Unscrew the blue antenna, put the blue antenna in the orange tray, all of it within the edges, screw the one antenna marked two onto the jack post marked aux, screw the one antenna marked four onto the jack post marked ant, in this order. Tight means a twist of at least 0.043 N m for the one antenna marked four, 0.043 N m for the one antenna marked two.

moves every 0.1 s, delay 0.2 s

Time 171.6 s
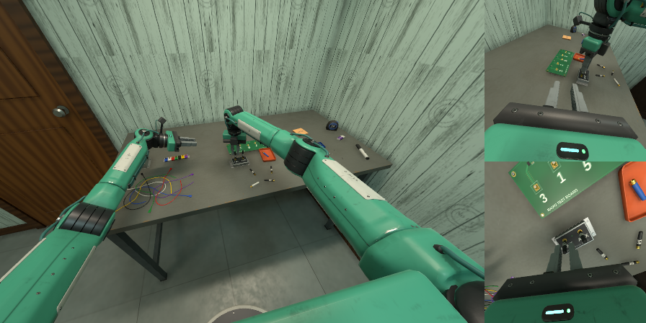C541 R490633417500600500599500511015e547576342 L440614417584534541544500410023e398600301

R500499498500444501500
R501499498500444501500
R501499498500445500500
R501498498500445500500
R500498498500445500500
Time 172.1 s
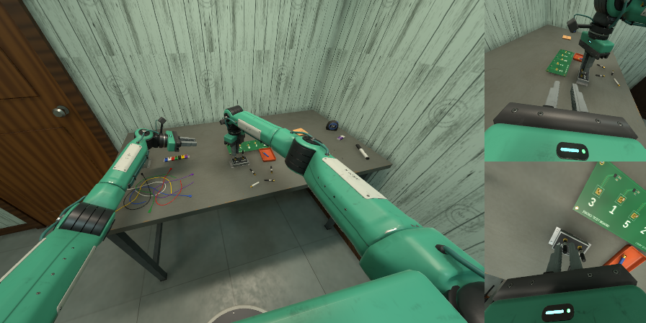C541 R490633417500600500550500587015e547575342 L440614417584534541544500410023e398600301

R501498499501445501500
R501499498500445501500
R501499498500444500500
R501499499500444500500e492501498
R501499499500445500500
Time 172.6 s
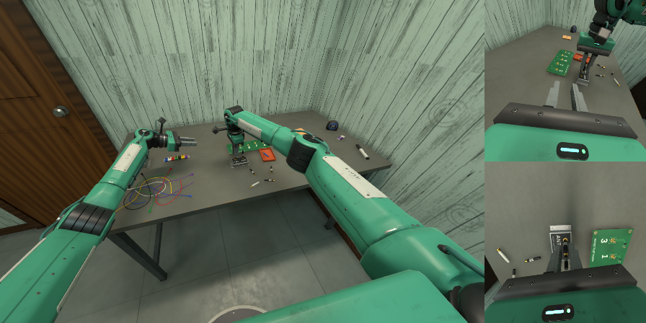C541 R490633417500600500441500581015e548573343 L440614417584534541544500410023e398600301

R501500498500445500500
R500498498500445500500
R501498498500459500500
R501499498500482500500
R501499498500496500500
